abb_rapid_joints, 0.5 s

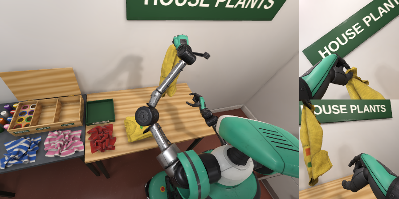R joints 11 15 -28 138 -28 -56 82, 511 -68 241, 75 49 -44, 66 -56 50, 32, tips 15 15 124, 15 80 125, 7 43 74, -10 41 66, -22 39 60. L joints 107 22 -48 82 41 -72 34, 644 53 574, 65 -17 -74, -71 18 -67, 0, tips 16 -43 122, 16 -59 125, 7 -45 62, -10 -43 56, -22 -42 51. Torso joints 232. Base. Camera -17 449 971, 60 -24 -76, -25 -96 10
T_ROB_R: MoveAbsJ [11.1,14.7,-27.9,137.6,-28.4,-56.3,81.8], vmax, fine, tool0;
T_ROB_R: g_MoveTo 31.9;
T_ROB_R: Set_thumb [14.6,14.6,124.0];
T_ROB_R: Set_index [14.9,79.7,125.0];
T_ROB_R: Set_middle [6.7,43.4,74.0];
T_ROB_R: Set_ring [-9.8,40.6,65.7];
T_ROB_R: Set_little [-21.7,39.4,59.9];
T_ROB_L: MoveAbsJ [106.5,22.4,-47.7,82.4,41.3,-72.0,34.2], vmax, fine, tool0;
T_ROB_L: g_MoveTo 0.0;
T_ROB_L: Set_thumb [16.1,-43.2,122.2];
T_ROB_L: Set_index [15.7,-59.5,124.5];
T_ROB_L: Set_middle [7.0,-44.7,62.4];
T_ROB_L: Set_ring [-10.4,-42.9,56.1];
T_ROB_L: Set_little [-22.0,-41.6,51.3];
Set_torso [232.4];
Set_base [0.0,0.0,0.0];

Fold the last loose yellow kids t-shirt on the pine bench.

T_ROB_R: MoveAbsJ [18.1,10.5,-38.7,134.1,-40.4,-69.0,95.8], vmax, fine, tool0;
T_ROB_R: g_MoveTo 34.3;
T_ROB_R: Set_thumb [14.6,13.1,124.0];
T_ROB_R: Set_index [14.9,80.3,125.1];
T_ROB_R: Set_middle [6.6,43.4,73.4];
T_ROB_R: Set_ring [-9.8,40.6,65.5];
T_ROB_R: Set_little [-21.4,39.4,59.5];
T_ROB_L: MoveAbsJ [106.6,22.3,-47.8,82.3,41.3,-72.1,34.2], vmax, fine, tool0;
T_ROB_L: g_MoveTo 0.5;
T_ROB_L: Set_thumb [19.3,-69.3,108.3];
T_ROB_L: Set_index [21.5,-30.8,110.2];
T_ROB_L: Set_ring [-10.6,-43.2,55.9];
T_ROB_L: Set_little [-21.4,-41.1,51.6];
Set_base [0.0,-0.1,0.0];
